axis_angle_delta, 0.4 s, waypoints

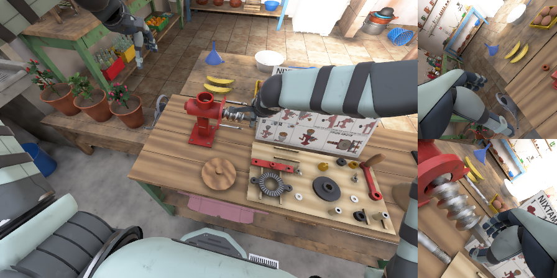R 548 -44 162, 0 0 -100, 100 -1 0, 40, tips 13 13 104, 18 66 106, 3 65 106, -10 66 102. L 556 307 345, 0 0 -100, -100 0 0, 81, tips 13 10 103, 18 -89 104, 3 -89 105, -11 -90 102. Base. Camera 125 18 606, 56 13 -82, 23 -97 0

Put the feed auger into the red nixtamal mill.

right position: 0.0 0.0 0.0; gripper: 2.5; thumb: 0.0 0.6 0.0; index: 0.0 -0.9 0.0; middle: 0.0 -1.0 0.0; ring: 0.0 -0.9 0.0
left position: 0.0 0.0 0.0
base: 0.0 0.0 0.0
